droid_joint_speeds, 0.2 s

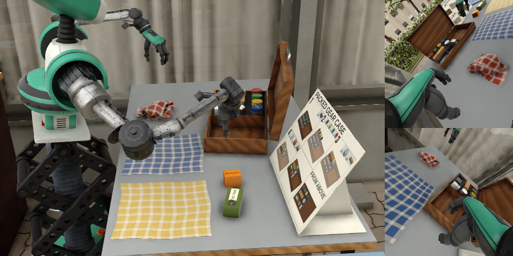R joints 47 58 -21 88 97 -89 -57, 509 -324 949, 2 4 -100, 30 95 4, 60, tips 15 9 125, 24 84 126, 7 84 125, -10 40 66, -22 39 59. L joints 82 90 -67 115 111 -64 -29, 439 314 1000, -1 -1 -100, -63 77 0, 70, tips 15 -4 124, 24 -89 126, 7 -89 125, -10 -40 66, -22 -39 59. Torso joints 234. Base. Camera -50 -1663 1702, 28 84 -46, 94 -33 -3

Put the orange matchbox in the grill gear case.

[-0.13, 0.23, 0.16, -0.36, 0.16, -0.22, -0.56, 0.38, 0.000, 0.000, 0.000, 0.000, 0.000, 0.000, 0.000, 0.000, 0.000, 0.000, 0.000, 0.000, 0.000, 0.000, 0.000, 0.00, 0.00, 0.00, 0.00, 0.00, 0.00, 0.00, 0.27, 0.000, 0.000, 0.000, 0.000, 0.000, 0.000, 0.000, 0.000, 0.000, 0.000, 0.000, 0.000, 0.000, 0.000, 0.000, 0.000, 0.000, 0.000, 0.00]
